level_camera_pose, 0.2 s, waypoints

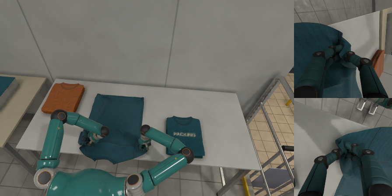R 31 1293 666, 0 100 -2, -96 0 -27, 0, tips 0 -4 145, 12 9 147, -12 9 146. L -407 1283 700, -69 72 6, -65 -65 40, 0, tips 0 5 145, 12 -7 146, -12 -9 145. Base. Camera 1332, 3 74 67, 100 -4 0
R508823417500600498404500473000t500500500i500500500m500500500 L398821425431572506435435540000t500500500i500500500m500500500 B500500500

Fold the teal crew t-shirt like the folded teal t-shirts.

Rt500529480i500476488m500478489 L400821425438578505430441540000t500471481i500524488m500520490
